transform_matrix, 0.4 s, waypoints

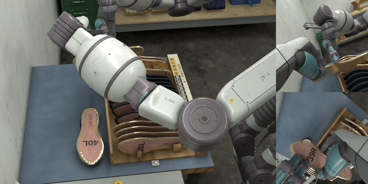R 678 -73 193, -1 97 -26, -2 -26 -97, 64, tips 22 16 153, 30 102 155, 6 99 155. L 734 -50 233, -20 -27 -94, -10 96 -25, 5, tips 22 -43 154, 30 -68 155, 6 -67 155. Base. Camera 712 1062 993, -10 -75 -66, -99 12 1
right matrix: 1.000 -0.017 -0.010 0.678 0.005 -0.261 0.965 -0.073 -0.019 -0.965 -0.261 0.193; gripper: 0.064; thumb: 0.022 0.016 0.153; index: 0.030 0.102 0.155; middle: 0.006 0.099 0.155
left matrix: -0.974 -0.102 -0.202 0.734 -0.044 0.962 -0.271 -0.050 0.222 -0.255 -0.941 0.233; gripper: 0.005; thumb: 0.022 -0.043 0.154; index: 0.030 -0.068 0.155; middle: 0.006 -0.067 0.155
base: 0.000 0.000 0.000

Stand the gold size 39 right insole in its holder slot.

right matrix: 1.000 -0.016 -0.009 0.678 0.004 -0.258 0.966 -0.074 -0.017 -0.966 -0.258 0.194; gripper: 0.049; thumb: 0.022 0.033 0.151; index: 0.030 0.090 0.154; middle: 0.006 0.094 0.153
left matrix: -0.974 -0.102 -0.202 0.734 -0.045 0.962 -0.271 -0.048 0.222 -0.255 -0.941 0.233; gripper: 0.000; thumb: 0.023 -0.059 0.148; index: 0.029 -0.055 0.151; middle: 0.006 -0.062 0.152
